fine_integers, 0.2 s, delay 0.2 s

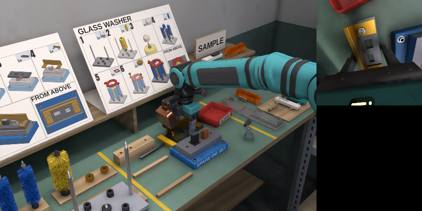R 823 -21 16, 0 0 -100, -100 -3 0, 68. Camera 18 713 749, 69 -53 -50, -62 -78 -4
82271,-2052,1629,22574,-21811,6,6784

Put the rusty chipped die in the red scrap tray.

82238,-1914,9054,21319,-24333,-89,6184
